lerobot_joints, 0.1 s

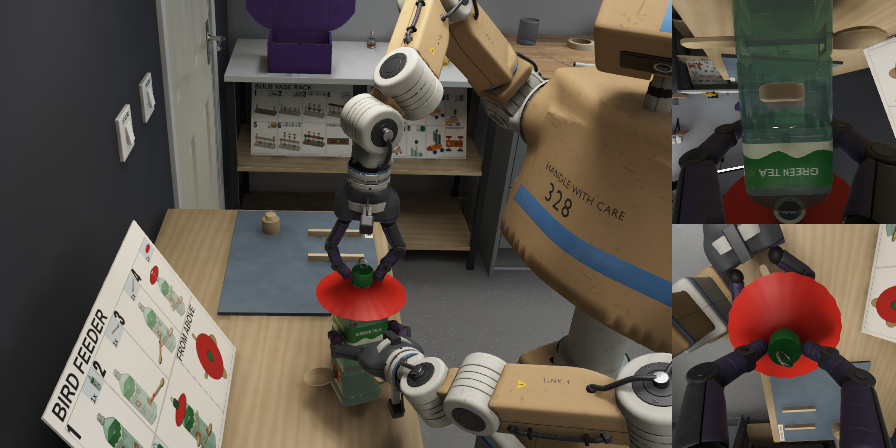R joints 137 -1 -136 88 -44 48 -148, 419 -116 238, -1 0 -100, 85 -53 0, 32, tips 0 -24 146, 0 24 146. L joints 69 12 -95 70 -15 29 -31, 417 -114 125, -9 -95 -30, 100 -9 0, 65, tips 0 44 146, 0 -38 146. Torso joints 550. Base. Camera 860 625 812, -41 -77 -50, -89 45 3
{"right_j1.pos": 136.6, "right_j2.pos": -1.4, "right_j3.pos": -135.9, "right_j4.pos": 88.0, "right_j5.pos": -44.3, "right_j6.pos": 47.5, "right_j7.pos": -147.9, "right_grip.pos": 25, "right_thumb_x.pos": 0.0, "right_thumb_y.pos": -24.0, "right_thumb_z.pos": 145.7, "right_index_x.pos": 0.0, "right_index_y.pos": 24.4, "right_index_z.pos": 146.5, "left_j1.pos": 69.5, "left_j2.pos": 12.5, "left_j3.pos": -95.3, "left_j4.pos": 69.9, "left_j5.pos": -15.1, "left_j6.pos": 29.5, "left_j7.pos": -31.0, "left_grip.pos": 52, "left_thumb_x.pos": 0.0, "left_thumb_y.pos": 43.5, "left_thumb_z.pos": 145.9, "left_index_x.pos": 0.0, "left_index_y.pos": -38.1, "left_index_z.pos": 146.4, "t1.pos": 550.2, "forward.pos": 0.0, "left.pos": 0.0, "turn_left.pos": 0.0}

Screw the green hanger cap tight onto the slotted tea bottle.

{"right_j1.pos": 136.6, "right_j2.pos": -1.5, "right_j3.pos": -135.9, "right_j4.pos": 87.9, "right_j5.pos": -44.3, "right_j6.pos": 47.6, "right_j7.pos": -147.9, "right_grip.pos": 0, "right_thumb_x.pos": 0.0, "right_thumb_y.pos": -6.6, "right_thumb_z.pos": 140.2, "right_index_x.pos": 0.0, "right_index_y.pos": -0.5, "right_index_z.pos": 136.9, "left_j1.pos": 69.5, "left_j2.pos": 12.4, "left_j3.pos": -95.3, "left_j4.pos": 69.9, "left_j5.pos": -15.1, "left_j6.pos": 29.5, "left_j7.pos": -31.0, "left_grip.pos": 39, "left_thumb_x.pos": 0.0, "left_thumb_y.pos": 32.2, "left_thumb_z.pos": 144.9, "left_index_x.pos": 0.0, "left_index_y.pos": -21.6, "left_index_z.pos": 144.3, "t1.pos": 550.2, "forward.pos": 0.0, "left.pos": 0.1, "turn_left.pos": 0.0}
